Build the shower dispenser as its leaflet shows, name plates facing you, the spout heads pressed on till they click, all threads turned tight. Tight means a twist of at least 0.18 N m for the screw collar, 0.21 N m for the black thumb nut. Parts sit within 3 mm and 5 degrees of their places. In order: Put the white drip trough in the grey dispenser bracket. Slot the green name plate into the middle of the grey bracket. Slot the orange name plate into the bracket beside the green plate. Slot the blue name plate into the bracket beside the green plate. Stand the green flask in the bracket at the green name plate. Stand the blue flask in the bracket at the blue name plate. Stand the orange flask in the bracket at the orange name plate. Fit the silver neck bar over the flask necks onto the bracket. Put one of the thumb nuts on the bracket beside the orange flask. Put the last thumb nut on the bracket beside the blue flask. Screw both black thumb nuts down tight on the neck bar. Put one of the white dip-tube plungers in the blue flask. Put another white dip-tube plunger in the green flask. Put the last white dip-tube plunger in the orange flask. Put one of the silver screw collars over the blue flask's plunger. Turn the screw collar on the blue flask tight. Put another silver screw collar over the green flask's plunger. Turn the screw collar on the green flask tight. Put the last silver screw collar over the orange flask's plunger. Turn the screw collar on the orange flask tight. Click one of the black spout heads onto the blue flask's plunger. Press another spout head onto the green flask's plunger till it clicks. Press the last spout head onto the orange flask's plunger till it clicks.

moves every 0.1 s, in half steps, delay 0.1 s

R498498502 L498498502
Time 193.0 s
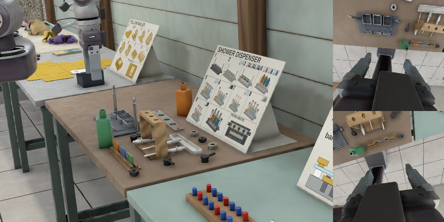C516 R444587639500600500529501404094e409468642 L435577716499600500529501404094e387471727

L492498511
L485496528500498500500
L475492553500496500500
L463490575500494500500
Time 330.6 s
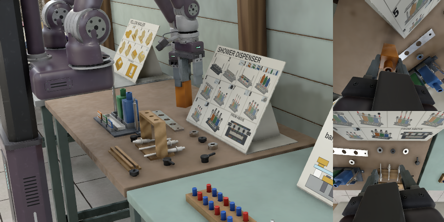C516 R513608685500600500557500418061e482492662 L507627760499600500439499420046e469513746

L481490501501504498500
L460482502501508498500
L437470501500512500500
L417464500499514502500
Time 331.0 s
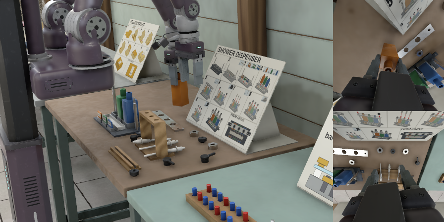C516 R513608685500600500557500418061e482492662 L500623760500600500435500424046e464508746

L406458501499518502500
L400456502501520502500
L400458502501518502500
L400458502499518502500
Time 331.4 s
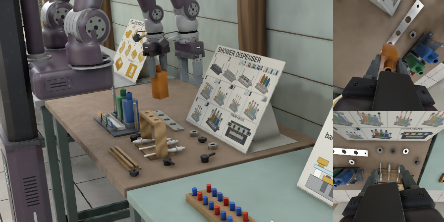C516 R513608685500600500557500418061e482492663 L480615760500600500426500433046e451495746

L400456502499518502500
L400458502499518502500
L398466501501520502500
L398480501501520502500
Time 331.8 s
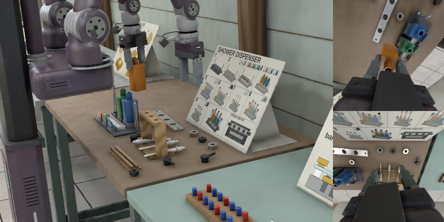C516 R513608685500600500557500418061e482492663 L459606761501600500417501444046e435486744

L417522502501520502500
L437562501501518504500
L464582503499518502500
Re502500501 L485582502500516500500e539566546
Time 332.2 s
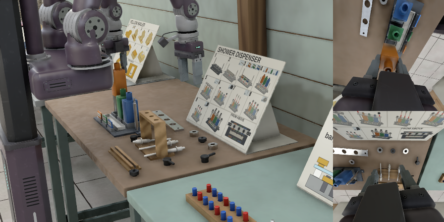C516 R513608685500600500557500418061e482492663 L446617761500600500410499456046e435491751

L496564499502510501500
L497540497
Re502500501 L497516497502502499500e497520497
hold
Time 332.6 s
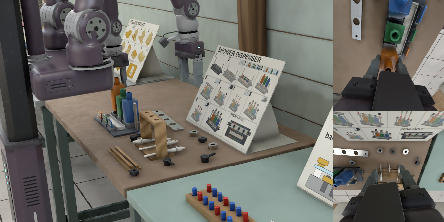C516 R513608685500600500557500418061e482492663 L445627761500600500408500460046e439499755

hold
hold
hold
hold
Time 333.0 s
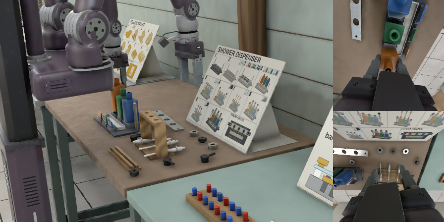C516 R513608685500600500557500418061e482492663 L445627761500600500408500461046e438500754

Re502500501 Le492502492
hold
hold
hold
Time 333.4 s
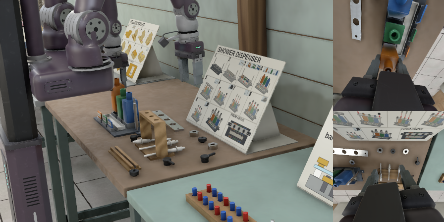C516 R513608685500600500557500418061e482492663 L445627761500600500408500460046e437500753

hold
L501504498499500502500
L499506496
L499506496
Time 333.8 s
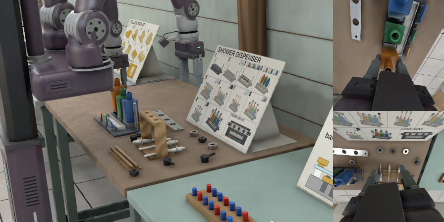C516 R513608685500600500557500418061e482492663 L445627761499600500408499460046e437501753

L499504498500500500500
L499502498
L501502498
L500502500
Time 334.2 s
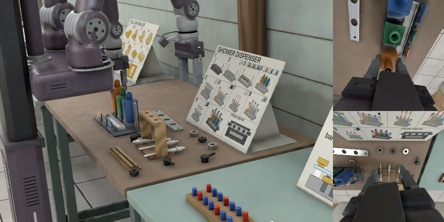C516 R513608685500600500557500418061e482492663 L445629761499600500408499460046e438502753

L498502499
L499502498
L499502498
hold
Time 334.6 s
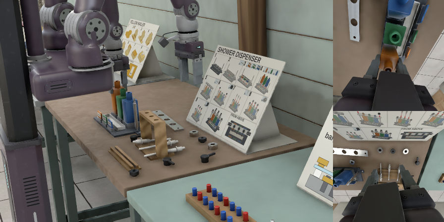C516 R513608685500600500557500418061e482492663 L445630761499600500408499461046e438503754

hold
hold
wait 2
L499508498
L499518498
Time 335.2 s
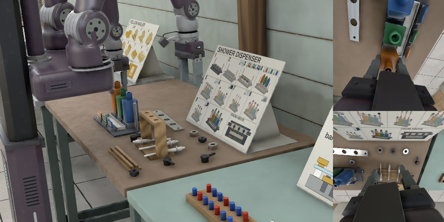C516 R513608685500600500557500418061e482492663 L445630761499600500408499461046e438503754

L498518499
L498512499500500500517
L498506499
hold
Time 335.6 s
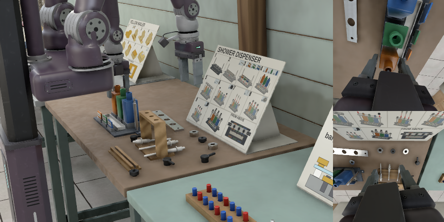C516 R513608685500600500557500418061e482492663 L445634761499600499408498461063e439507754

hold
hold
hold
L499480498
L501458498
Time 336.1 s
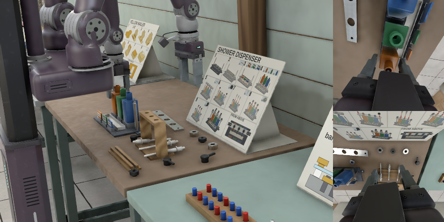C516 R513608685500600500557500418061e482492663 L445632761499600500408499460063e438506754

L505434495500502500500
Re498500499 L515422492500502500492e482434468
L543434479
L572460466498502499500
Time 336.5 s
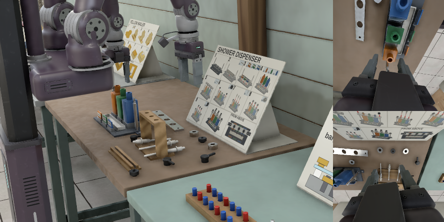C516 R513608685500600500557500418061e482492663 L448619760499600500408499461054e435496750

L592482461498504499500
L598496459
L599504457498502499500
L595508458
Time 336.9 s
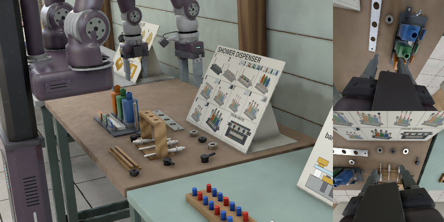C516 R513608685500600500557500418061e482492663 L467616752498600500407498463055e443494742

L592522459499504498500
L585538463
L564564472499504498500
L543584481
